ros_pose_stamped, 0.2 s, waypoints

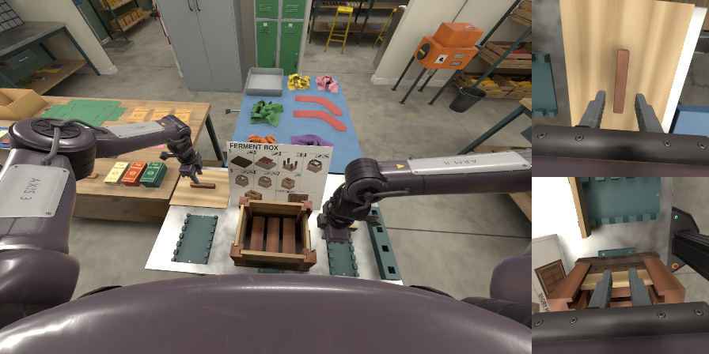R 311 -194 184, 0 1 -100, -100 8 0, 22. L 585 306 106, 0 0 -100, 100 -8 0, 40. Base. Head 0 55. Camera 129 -1 765, 57 0 -82, 0 -100 0
right_pose: {position: {x: 0.3106, y: -0.1942, z: 0.1838}, orientation: {x: -0.679, y: 0.734, z: 0.003, w: 0.003}}
right_gripper: {position: 0.0220}
left_pose: {position: {x: 0.5850, y: 0.3059, z: 0.1060}, orientation: {x: -0.735, y: -0.678, z: 0.000, w: 0.000}}
left_gripper: {position: 0.0400}
base: {forward: 0.0000, left: 0.0000, turn_left: 0.000}
head: {pan: -0.001, tilt: 0.961}

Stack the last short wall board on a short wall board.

right_pose: {position: {x: 0.3366, y: -0.2404, z: 0.1582}, orientation: {x: -0.680, y: 0.733, z: 0.000, w: 0.002}}
left_pose: {position: {x: 0.5849, y: 0.3062, z: 0.1055}, orientation: {x: -0.734, y: -0.679, z: 0.000, w: 0.000}}
base: {forward: 0.0000, left: 0.0002, turn_left: 0.000}
head: {pan: 0.001, tilt: 0.961}
